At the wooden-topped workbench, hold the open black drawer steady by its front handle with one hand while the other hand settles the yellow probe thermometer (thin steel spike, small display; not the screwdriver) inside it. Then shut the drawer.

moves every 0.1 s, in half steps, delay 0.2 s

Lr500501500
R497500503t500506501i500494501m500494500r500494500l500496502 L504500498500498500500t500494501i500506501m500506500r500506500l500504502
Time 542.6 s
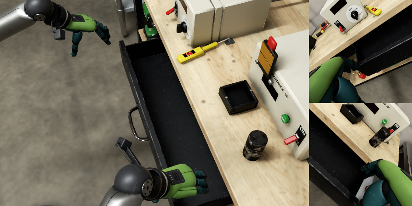C555 R506700329501600499589500545096t515488623i521606624m504606625r487607622l472604602e441648242 L439697448500600500410500456096t515512623i521394624m504394625r487393622l472396602e339683433

R494500507501500497500t500511501i500489501m500488500r500488500l500491504 L510498498500494500500t500489501i500511501m500512500r500512500l500509504
R487500516502502495500t500511501i500488501m500488500r500488500 L524496496499488498500t500488501i500512501m500512500r500512500
R480500526505502491500t500512500i500488500m500488500r500488500l500496502 L538492493498480496500t500487500i500512500m500512500r500512500
R470500537505502487500t500512500i500489500m500488500r500488500l500495503 L552490489498472496500t500498500i500501500m500501500r500506500l501505503
R463500546506504482500t500512500i500489500m500488500r500488500l501490503 L560486488500468496500t500487500i500506500m500504500r500506500l501507503
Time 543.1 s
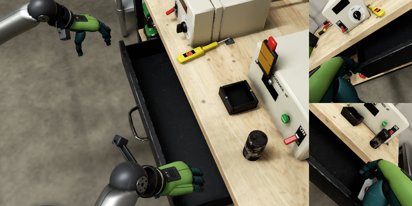C555 R504700332503600501590497544079t515499624i521593626m504594625r488594622l472596606e441649243 L443697447501600500414501450079t515500624i521407626m504406625r488406622l472404606e342683433

R458504555507504482500t500512500i500489500m500488500r500488500l501485502 L566486487500466496500t500497500i500502500m500503500r500502500l501507503
R453506559508504479500t500511500i500489500m500488500r500488500l500485501 L568486486500466496500t500496500i500504500m500505500r500503500l500504501
R451510560508504479500t500510500i500495500m500495500r500495500l500489500e489534531 L566486487500466496500t500497500m500501500
R451512560508504479500t500502500i500494500m500495500r500495500l500495500e489536535 L566486487500466496500t501482499i500509500m500504500
R453514559508504479500t500502500m500497500l500497500e485540541 L566486487500466496500t500501500i500502500m500502500
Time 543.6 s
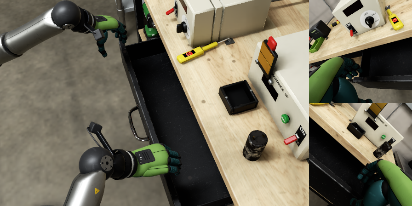C555 R493700346521597507589478540043t515518624i521575626m504575625r488575622l473578609e438656247 L460693444505600500434503425064t515491625i521413626m504412625r488413622l473413610e363687431

R453518559508504479500t500503499i500497499m500498499e480542545 L566486487500466496500m500502500
R453520559508504479500t501515497i500493498m500496499e477542549 L566486487499464494500
R455522558508504479500t500502500i500499500m500499500e476540551 L564488488499466494500
R455526558508504479500t501507499i500496500m500497500e473538555 L565486485500466496500
R454530556507504480500t499494502i500504501m500501501e470538556 L566486487498466496500
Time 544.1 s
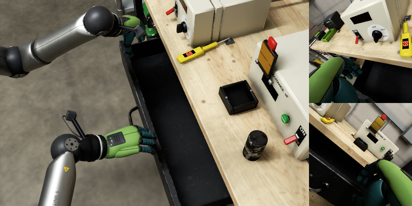C555 R481704362541590514584457534026t516528623i521568624m504571625r488572622l473574609e434667259 L479689440509600501462505407061t515491625i521415626m504414625r488414622l473415610e388685422

R456532555507504482500t500495501e468536557 L566486487499466494500
R458532555507504482500e460538558 L566486487499464494500
R460534554507504482500i500501500m500501500e446546558 L566486487500464496500
R461534551507504482500e440546554 L566486487500466496500
R466530543506504484500e442540547 L560488488499468494500
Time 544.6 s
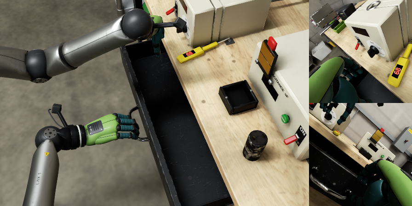C555 R469711378557580519575440527033t515523624i521571625m504571626r488572622l473574609e425678274 L497686437512599504495504400062t515492625i521415626m504415625r488414622l473415610e410678411

R473524533505502487500e455528537 L554488488500472496500
R480518524505500491500 L542490491500480496500
R487512516502500495500 L524494496501486497500
R493506509 L510498498
hold
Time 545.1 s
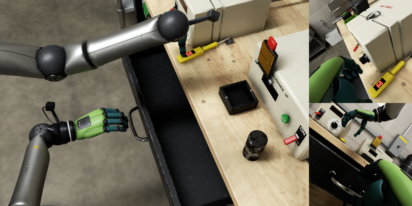C555 R462717388567571521568430521034t515522624i521571625m504571625r488572622l473574609e412686286 L511683434514599507521504402062t515492625i521415626m504415625r488414622l473415610e427663400

L502500499
hold
hold
R503502501 L503504501
R505506502500498500500 L507510501
R512510503502492499500 L517520504
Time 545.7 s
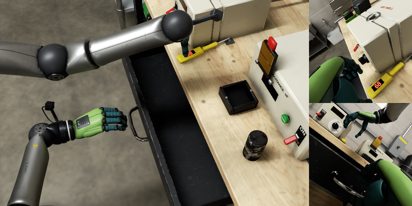C555 R462718389567571521568430521034t515522624i521571625m504571625r488572622l473574609e411687287 L513682434514599507522504403062t515492625i521415626m504415625r488414622l473415610e429660399

R519516505502488499500 L524532505498500501500
R523520508500486500500e501502493 L524540505
R519518509500488500500e496506495 L519538505
R517518508500492500500e496502502 L512534503
R518518507 L507532501
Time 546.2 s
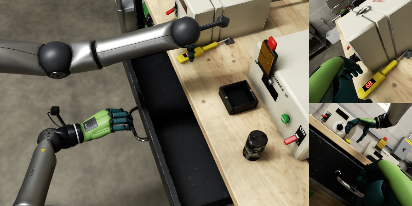C555 R466722391565571527565429527034t515522624i521571625m504572625r488572622l473574609e412686286 L518690435514599507522503403062t515492625i521415626m504415625r488414622l473415610e431657397

R516516506 L503530501499502498500
R513514505 L500524500
R508508503 L500514500
L500504500
hold
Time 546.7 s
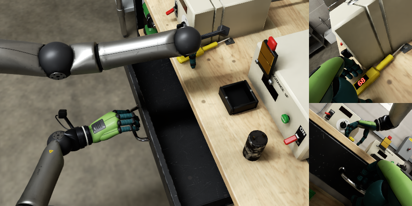C555 R470726393565571529564429529034t515522624i521571625m504572625r488572622l473574609e411686288 L519698435514599506522503402062t515492625i521415626m504415625r488414622l473415610e432656396

hold
Ll500498499
Lt500494500i500505500m500506500r500506500l499500499
Lt500495500m500507500r500507500l499502499
Lt500489499i500505499m500503499l499502498
Lt500499500i500502500m500502500r500502500l499494498
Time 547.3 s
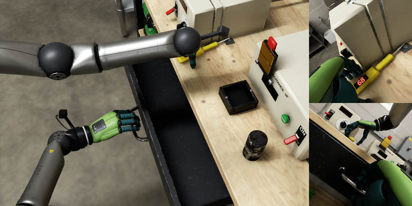C555 R470726393565571529564429529034t515522624i521571625m504572625r488572622l473574609e411686289 L519698435514599506522503402056t515489625i521418626m504418625r488417622l474418611e432656396

Lt500496500i500504500m500504500r500504500l500498499
Lt500490499i500507500m500504500l500505500
Lt502473494i500515498m500507499
Lt500497500i500502500m500502500l500502500
Lt499509501i500497500l500501500
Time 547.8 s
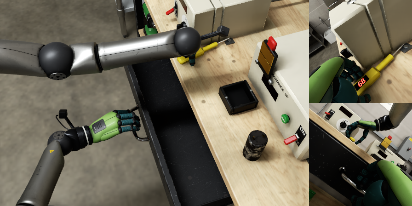C555 R470726393565571529564429529034t515522624i521571625m504572625r488572622l473574609e411686289 L519698435514599506522503402038t515478624i521426625m504424625r488424622l473420609e432656396

Lt500513502i500496500m500498501
L500502500t500508501i500498500
L500504500t500502500
L500504500t500499500
hold
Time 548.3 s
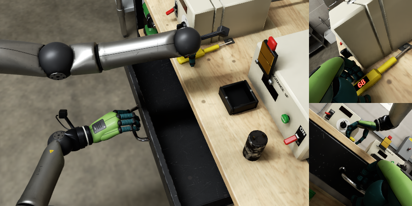C555 R470726393565571529564429529034t515522624i521571625m504572625r488572622l473574609e411686289 L519698435515599506522503402043t515483625i521424625m504425626r488424622l473422609e432656396

L500502500
hold
Rt500501500m500499500r500499500 Lt500498500m500501500l500499500
Rt500505500i500495500m500495500r500495500l500495500 Lt500494500i500505500m500506500r500505500l500504500
Rr500495500
Rt500505500i500495500m500495500r500495500l500495500 Lt500495500i500505500m500506500r500505500
Rt500505500i500495500m500495500r500495500l500495500 Lt500495500i500505500m500506500r500505500l500504500
Ri500495500m500495500r500495500l500495500 Lt500495500i500505500m500506500r500505500l500504500
Rt500504500i500495500m500494500r500495500l500495500 Lt500495500i500502500m500506500r500505500l500505500
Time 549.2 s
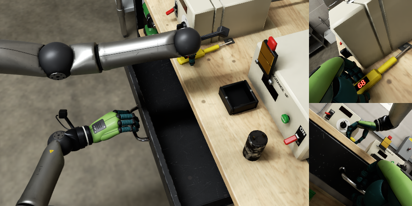C555 R470726393565571529564429529024t515527624i521566625m504566625r488567622l473569609e411686289 L519699435514599506522503402033t515477625i521429625m504430626r488429622l472426609e432656396

Rt500504500i500495500m500494500r500495500l500495500 Lt500500499i500499500m500506500r500505500l500505500
Rt499504500i500499500m500494500r500495500l500495500 Lt500494498i500503499m500501499r500505500l500507500
Rt499505500m500494500r500494500l500495500 Lt501488497i500507498m500502498r500504500l500506500
Rt500505500m500500499r500494500l500495500 Lt501481496i500510498m500504498
Rt500505500r500499499l500495500 Lt501481495r500503499
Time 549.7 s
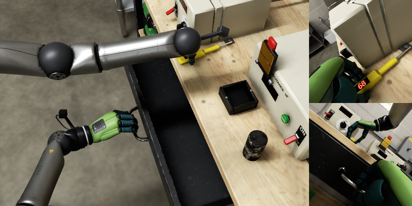C555 R470726393565571529564429529011t515533625i521561626m504559626r488559622l472561609e411686289 L519698435514599506522503402028t515476624i521431625m504435626r488437622l472433609e432656396

Rt501504498i500496499m500496498r500497499l500496500
Rt501510496i500493498m500493498r501496498 Li499510497m500505498
Rt502516494i499490497m500491498
Rt501516494 L499496498
L498484496
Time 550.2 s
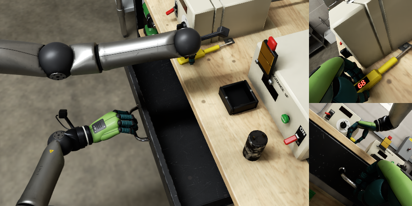C555 R470726393565571529564429529007t515537624i521560625m504558626r487557622l472554609e411686289 L519699435514599506522503402025t515474624i521432625m504435625r487438622l472437609e432656396

Rm501493497 L494472496500502500500
L489466494500508500500
L484472494500518500500
L482480494500526500500
L482490494501532502500
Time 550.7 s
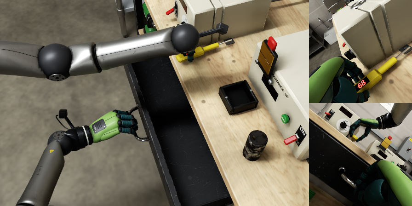C555 R470726393565571529564429529006t515537624i520560625m504557626r488557622l472554609e411686289 L518694434515599506519503402025t515474624i521432625m504435625r487438622l472437609e430659397

L482492493500536500500
L478494494500536500500
L478496494500534500500e459534532
L480496493500534500500
L480498493500536500500
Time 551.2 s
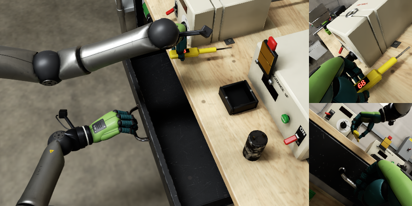C555 R470726393565571529564429529006t515537624i520560625m504557626r488557622l472554609e411686289 L512690432516599502489503401025t515474624i521432625m504435625r487438622l472437609e420671403

L480500493498536501500
L479500496498536501500
L481500495500534500500
L481502495500534500500t500483496i500510498
L478504494498534501500
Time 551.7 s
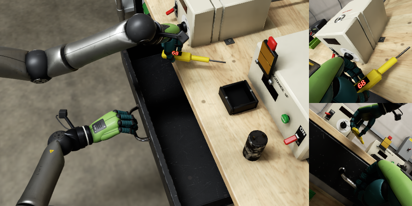C555 R470726393565571529564429529006t515537624i520560625m504557626r488557622l472554609e411686289 L506690431515599496456503410025t515474624i521432625m504435625r487438622l472437609e409678411

L478504494498534501500
L478506494500534500500
L476508495500536500500
L475508493498536501500
L475508493497534499500
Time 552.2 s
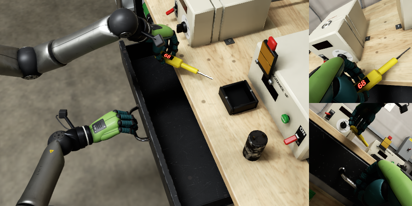C555 R470726393565571529564429529006t515537624i520560625m504557626r488557622l472554609e411686289 L501691429513599492429504429025t515474625i521432625m504435625r487438622l472437609e399682418

L478508494497534499500
L479510496500536500500
L481508495500532500500
L483508496498528501500
L488506497498522501500
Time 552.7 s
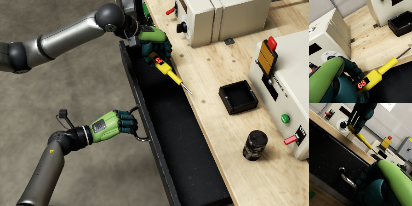C555 R470726393565571529564429529006t515537624i520560625m504557626r488557622l472554609e411686289 L494693427510599488410504457025t515474625i521432625m504435625r487438622l472437609e390683425

L493504499500512500500
Rt500515494i500492497 L497502497500506500500
hold
L498500501
hold
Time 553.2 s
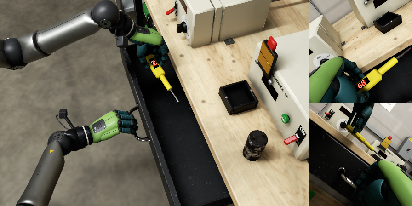C555 R470726393565571529564429529006t515537624i520560625m504557626r488557622l472554609e411686289 L491694426507599486404503474025t515474625i521432625m504435625r487438622l472437609e386682428

hold
L500506500
L500514500
L500532500
L498552501
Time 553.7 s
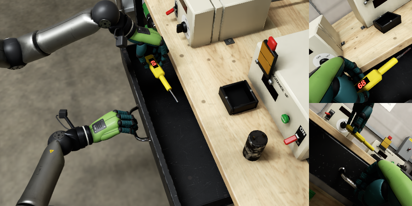C555 R470726393565571529564429529006t515537624i521560625m504557626r488557622l472554609e411686289 L491695426507599486404503474025t515474625i521432625m504435625r487438622l472437609e386682428

L496568502
L499576503
L502580504
L506580504
L513574505
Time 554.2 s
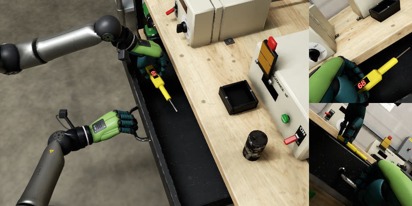C555 R470726393565571529564429529006t515537624i521560625m504557626r488557622l472554609e411686289 L491710426507599486404503474025t515474625i521432625m504435625r487438622l472437609e382686425

L523564508
L525554507
L523542508
L518532506
L507526501
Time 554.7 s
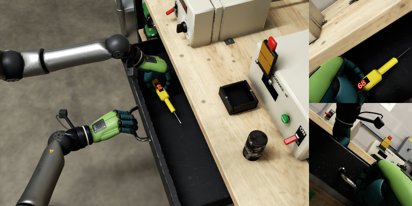C555 R470726393565571529564429529006t515537624i521560625m504557626r488557622l472554609e411686289 L495729428507599485404503474025t515474625i521432625m504435625r487438622l472437609e384688420

L503522501
Rt499514495m501492496r500496498 L501518502502500499500t499483495m500504499r501503499
L500512500
hold
hold
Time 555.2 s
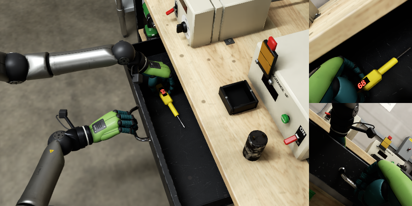C555 R470726393565571529564429529006t515537624i521559625m504557626r488557622l472554609e411686289 L498736429507599486404503474025t515474625i521432625m504435625r487438622l472437609e386688419

Lt500488497i500507498m500503499r500502499
Lt500496500i500502500m500501500r500501500
Lt500501500i500499500m500499500r500499500l500499500
Lt500501500i500498500m500498500l500498500
Lt500502500i500498500m500498500r500498500l500497500
Lt500502500i500498500m500497500r500497500l500497500
Lt500507500i500495500m500492500r500492500l500492500
Lt500509500i500494500m500490500r500489500l500489500
Lt500509500i500496500m500491500l500490500
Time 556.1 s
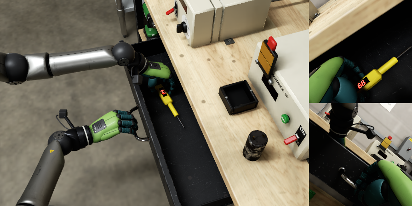C555 R470726393565571529564429529006t515537624i521559625m504557626r487557622l472554609e411686289 L497737429507599486404503474030t515476625i521429626m504433625r488435622l472434609e386689418

Li500499500m500497500
Lm500501500
Lt500503500
hold
Lt500502500
L500500500t500501500
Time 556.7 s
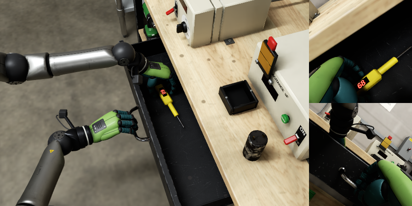C555 R470726393565571529564429529006t515537624i521559625m504557626r487557622l472554609e411686289 L498737429507599486404503474045t515484624i521424626m504424625r488424622l472423610e386689418

L500490500
L497474499t500496500i500502500m500501500
L488454497t501491499i500505499m500502500
L475440493t501487499i499506499m500503500
L470426491t500501500i500498500m500499500
L474416489
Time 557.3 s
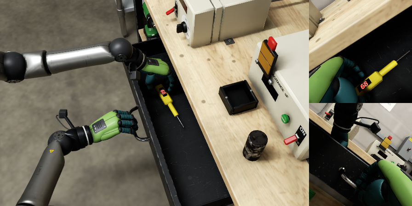C555 R470726393565571529564429529006t515537624i521559625m504557626r487557622l472554609e411686289 L495729428507599486404504474037t515479624i521428625m504426625r488424622l472423610e385688420

L480406493m500498500
L485404495
L488408497
L488422497
L492444497
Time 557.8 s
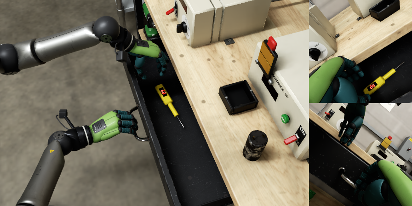C555 R470726393565571529564429529006t515537624i521559625m504557626r487557622l472554609e411686289 L489705426508599487404504474042t515481624i521425625m504425625r488424622l472423610e381686426

L497468497
L497484499
hold
hold
Ri500493498m500493497 L498502501
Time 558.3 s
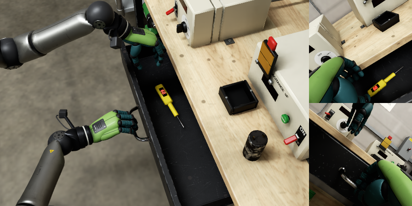C555 R470726393565571529564429529006t515537624i521559625m504557626r487557622l472554609e411686289 L487694426507599486404504474042t515481624i521425625m504425625r488424622l472423610e383683429

Rt500507498i500497499m500497499r500498499 L490502502500500496500
Rt500499500i499500500m501500500r500501500 L477504503503500492500
Ri500501500m500501500l500501500 L454508504507498486500
Rt500498500i500501500m500501500r500502500l500502500 L431510507510498478500
Rt500498500i500502500m500502500r500502500l500503500 L413512511512498471500
R498500501t500497500i500503500m500503500r500503500l500504500 L404516510513496469500
